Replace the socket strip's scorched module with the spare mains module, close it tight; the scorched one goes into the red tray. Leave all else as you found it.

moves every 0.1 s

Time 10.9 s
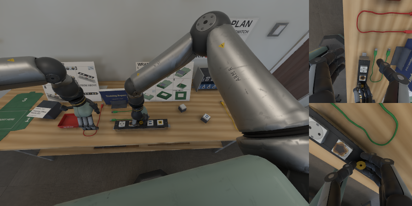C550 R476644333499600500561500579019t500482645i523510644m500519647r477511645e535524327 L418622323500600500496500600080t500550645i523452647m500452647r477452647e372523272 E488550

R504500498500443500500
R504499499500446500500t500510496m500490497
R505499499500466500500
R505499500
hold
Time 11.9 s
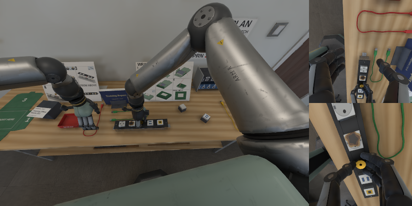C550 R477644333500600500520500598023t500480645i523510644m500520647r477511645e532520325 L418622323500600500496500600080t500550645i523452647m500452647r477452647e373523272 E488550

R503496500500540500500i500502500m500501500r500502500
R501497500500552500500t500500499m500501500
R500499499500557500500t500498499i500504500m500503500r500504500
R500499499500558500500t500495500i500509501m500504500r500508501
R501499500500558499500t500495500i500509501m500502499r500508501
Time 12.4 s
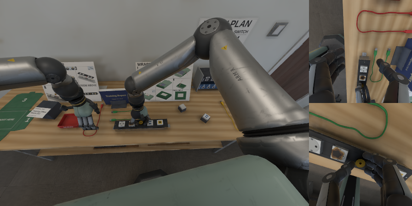C550 R477643333499600500588501548028t500477645i523514645m500523647r477515645e538527329 L417622323500600500496500600080t500550645i523452647m500452647r477452647e372523272 E488550

R501499499500557499500t500497500i500508501r500507501e505514505
R501500498501558500500t500499500i500505501r500504501
R500499498501558500500t500501500
R501500499500558500500
R501499500500558500500r500501500
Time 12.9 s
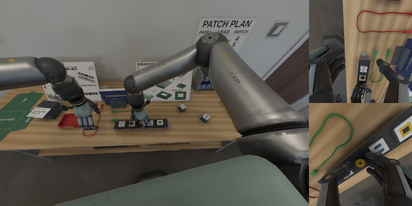C550 R477643333500600500577500436030t500475645i523522646m500523646r477522646e542536332 L417622323500600500496500600080t500550645i523452647m500452647r477452647e372523272 E488550

R500499499500557500500e504513503
R500499499500556500500
R501500499500557500500
R501499499500556500500e501507501
R501499499500557500500e499501500
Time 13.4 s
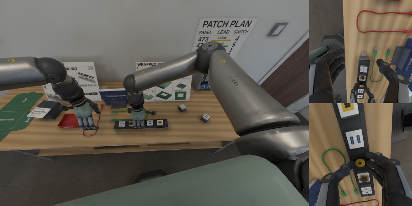C550 R477644333500600500492500400030t500476645i523522646m500523646r477523646e544542333 L417623323500600500496500600080t500550645i523452647m500452647r477452647e372524272 E488550

R500499499500557500500e497497499
R501500499500558500500e500499500
R501499500500557500500e499503500
R501499500500558500500e499501500
R501499500500557500500
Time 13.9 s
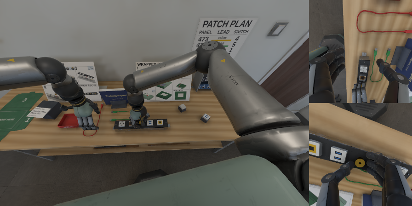C550 R476643333500600500405500470030t500476645i523522646m500523646r477523646e543542333 L417622323500600500496500600080t500550645i523452647m500452647r477452647e372523272 E488550

R501499499500558500500e499501500
R501500499500557500500e499500500
R501499499500556500500e500497500
R502500499500556500500e500501500
R501501499500558500500
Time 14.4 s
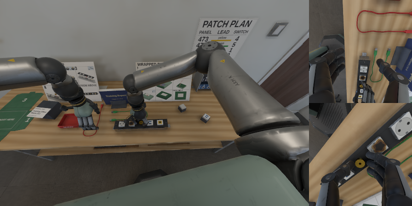C550 R477643333500600500420500560030t500476645i523522646m500523646r477523646e543542333 L417622323500600500496500600080t500550645i523452647m500452647r477452647e372523272 E488550

R501503499500554500500
R501503500500534500500
R501501500500512500500
hold
hold
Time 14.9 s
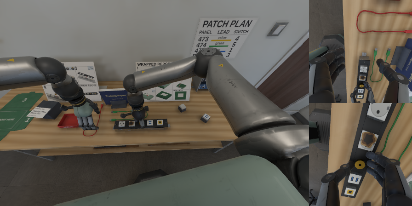C550 R477645333500600500461500592030t500476645i523522646m500523646r477523646e544547334 L417622323500600500496500600080t500550645i523452647m500452647r477452647e372523272 E488550

R501499499501497501500t500501500i500499500m500499500r500499500
R502499499501492501500t500505500i500496500m500496500r500496500
R502499499500484500500e497494499
R501499499500474500500t500504500i500496500m500496500r500496500
R500499499500461500500t500501500i500501500m500501500r500501500
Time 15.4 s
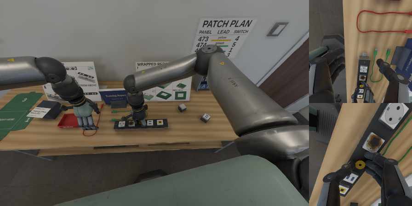C550 R476644333499600500435500576023t500478645i523518646m500520646r477519646e544545334 L417622323500600500496500600080t500550645i523452647m500452647r477452647e372523272 E488550

R501500499500451500500t500510497i500497499m500496499r500496499e494488498
R501499500500446500500t500522490i500491496m500490496r500490496
R501499500500445500500t500532482i500484494m500483494r500483494
R500499500500446501500t500530483m500484494r500487495e495485497
R499498500500445501500t500526486i500492498m500481494
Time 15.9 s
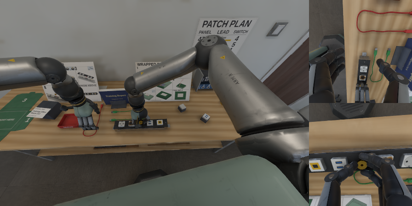C550 R477645333500600500401500485018t500486642i523505641m500521646r477504641e541538333 L417622323500600500496500600080t500550645i523452647m500452647r477452647e372523272 E488550

R497498500500445501500t500522489i500498500r500499500
R497498499500445500500t500517493i500502502m500484495r500502502e490485495
R497498498500444500500t500513495i500505503m500485496r500504503
R497498497500445500500t500510496i500506502m500487496r500505502
R498499496500445500500t500507497i500506502m500489497r500506502e487484493
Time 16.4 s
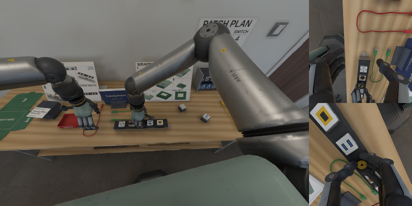C550 R477645334500600500462500407019t500484644i523508643m500521646r477508643e538530330 L417622323500600500496500600080t500550645i523452647m500452647r477452647e372523271 E488550

R499499496500444500500t500505498i500506502m500492498r500506502
R500499497500445500500t500505499m500491498r500505502
R500499497499445500500t500507498e497496498
R501499497499445500500t500509497i500501500r500501500
R501500498500445501500t500510497i500499500m500491498r500499500e499500500
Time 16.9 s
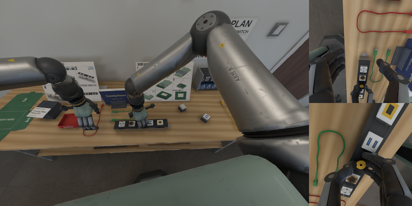C550 R477644334500600500551500414019t500482645i523513645m500519647r477513645e534524327 L417622323500600500496500600080t500550645i523452647m500452647r477452647e372523272 E488550

R501499497500444501500t500509497e501502501
R502499497500445500500t500508497e501502501
R502500498500445500500t500507498i500501500m500493498r500501500e500504501
R502500498500444500500t500505499i500502501m500494498e500503501
R503500498500444500500t500504499i500503501m500495498r500503501e500502501
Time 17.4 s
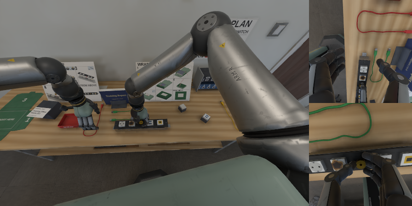C550 R477644334499600500599501512020t500481645i523513645m500519647r477513645e535524328 L417622323500600500496500600080t500550645i523452647m500452647r477452647e372523272 E488550

R503500498500446500500t500503499e500503501
R502500499500445500500t500503499m500496499e499501500
R502500499500445500500m500497499e497500499
R502500499500446500500t500505498m500496499e497499499
R502500499500445500500t500506498
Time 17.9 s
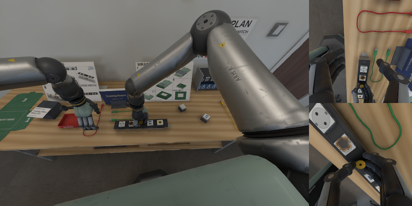C550 R476644333499600500542500591020t500481645i523515646m500519647r477515646e534524327 L417622323500600500496500600080t500550645i523452647m500452647r477452647e372523272 E488550

R502500499500444500500
R502499500500448500500t500507498i500499500m500495499r500499500
R503499500500468500500
Rm500494498
R502500500t500506498
